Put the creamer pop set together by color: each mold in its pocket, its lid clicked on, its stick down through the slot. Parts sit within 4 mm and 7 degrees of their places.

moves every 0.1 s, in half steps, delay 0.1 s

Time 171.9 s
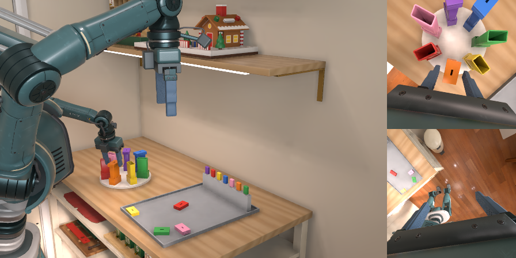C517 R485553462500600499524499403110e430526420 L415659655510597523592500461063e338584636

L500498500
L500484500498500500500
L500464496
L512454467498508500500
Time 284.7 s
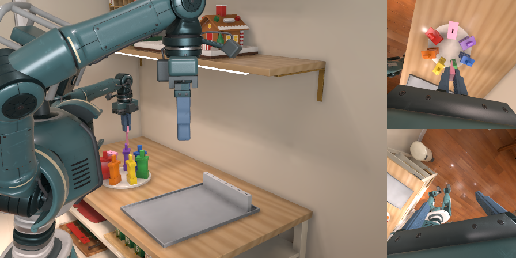C517 R495553424499600500501500400110e432526395 L424628676501600499564500577011e375586622

L406538553502492500500
L436544535
L469538516
L490522505
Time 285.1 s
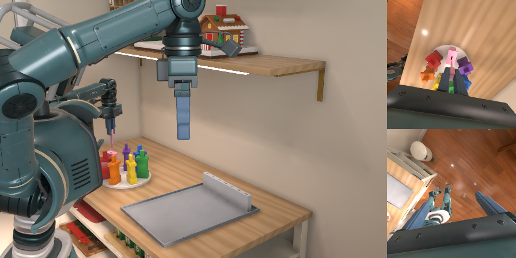C517 R495553424499600500501500400110e432527396 L407636686502600500560499580011e372587620

L498508502
hold
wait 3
L502500498
hold
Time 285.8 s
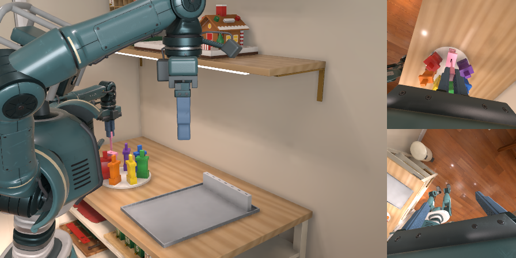C517 R495553424499600500501500400110e432527396 L406638686501600500560499580011e371588620

hold
hold
L500504500
L500506500500498500500
L500510500
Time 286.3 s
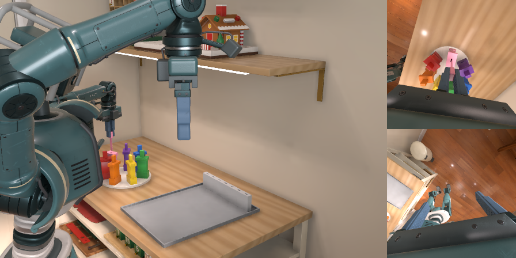C517 R495553424499600500501500400110e432527396 L407639686501600500560499580011e371588619

L500510500
L500512500
L500514500
hold
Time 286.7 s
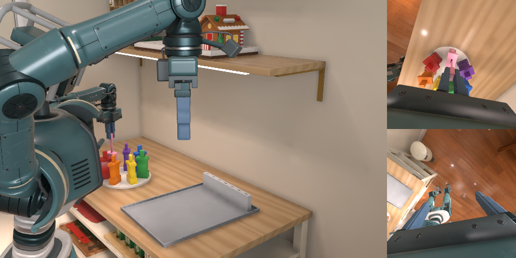C517 R495553424499600500501500400110e432527396 L407640686501600500559499581011e371588619

hold
hold
L500514500e502512502
L498532500
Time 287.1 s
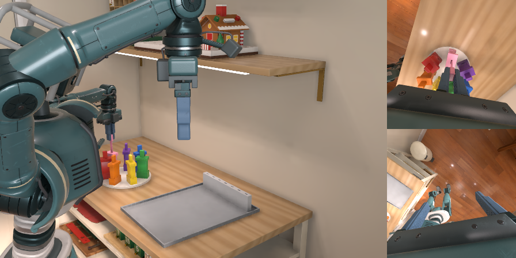C517 R495553424499600500501500400110e432527396 L407642686501600500559499581011e371589619

L498550500
L498558500
L500550500
L500534500
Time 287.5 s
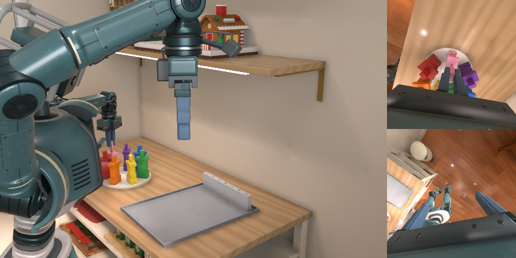C517 R495553424499600500501500400110e432527396 L406652686501600500559500581011e371593619

L500516500
hold
hold
hold
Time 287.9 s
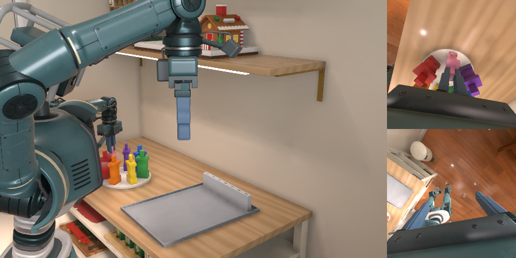C517 R495553424499600500501500400110e432527396 L406655686501600500559499581011e372593619

hold
hold
L498502502
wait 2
L500502500500500502500
hold
L500502500500500500513
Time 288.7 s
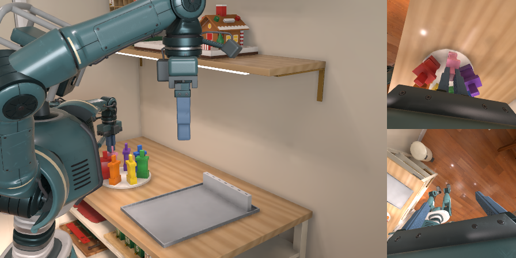C517 R495553424499600500501500400110e432527396 L406655686501600500559500581011e372593620

hold
hold
hold
L500496500
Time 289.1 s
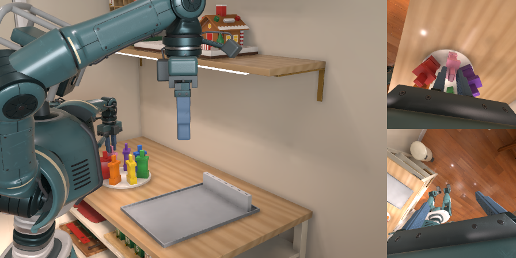C517 R495553424499600500501500400110e432527396 L406656686501600500559500581024e372593620

L500476500
L504454496e494490496
L520440470e481490489
L536438441
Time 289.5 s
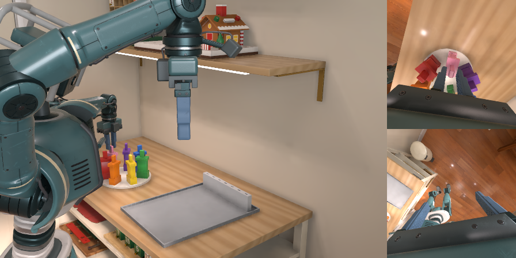C517 R495553424499600499501499400110e433527396 L407649685501600500559499581024e370592619

L552452416
L563472401
L568486394e477500484
L568492392e485506489
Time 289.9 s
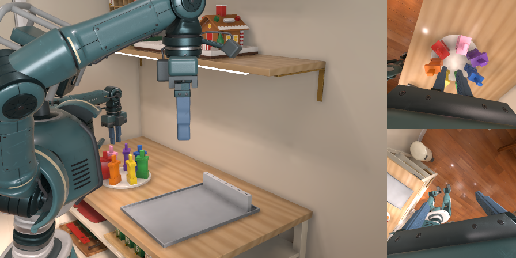C517 R495553424499600499501499400110e432527396 L416641670501600500559499581024e365589615

L568494392e496504496
L568494392e502502502
L566498397e513504509
L561500403e517504513
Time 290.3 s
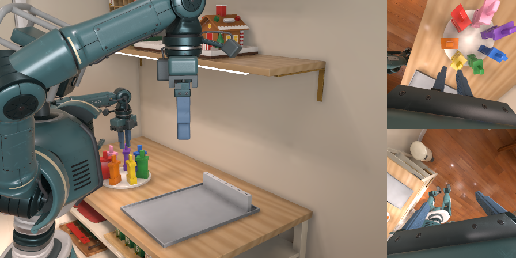C517 R495553424499600499501499400110e433527396 L432639645501600501559499581024e364590614

L546500424e517502513
L532500451
L516500477
hold
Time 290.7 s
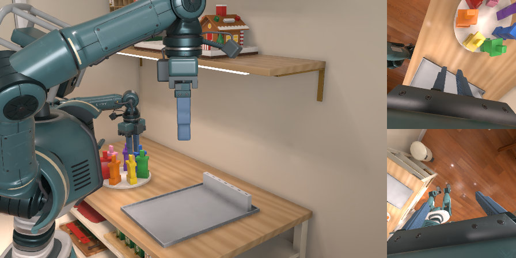C517 R495553424499600500501500400110e433527396 L440638632501600500559499581024e366590616

hold
hold
hold
hold
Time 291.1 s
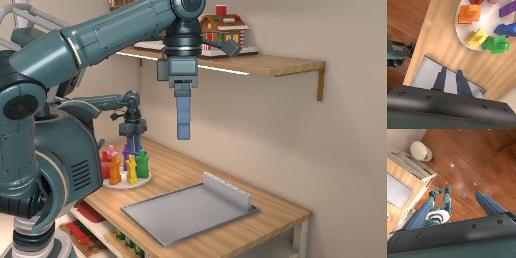C517 R495553424499600500501500400110e433527396 L440638631501600500559500581024e367590617

hold
hold
hold
hold
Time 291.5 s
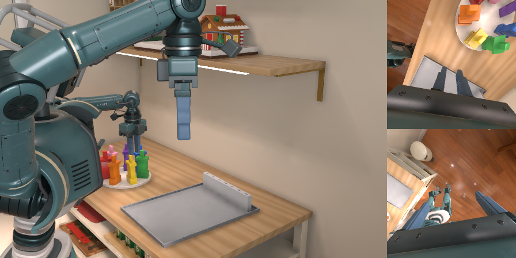C517 R495553424499600499501499400110e433527396 L440638631501600500559500581024e367590617

done
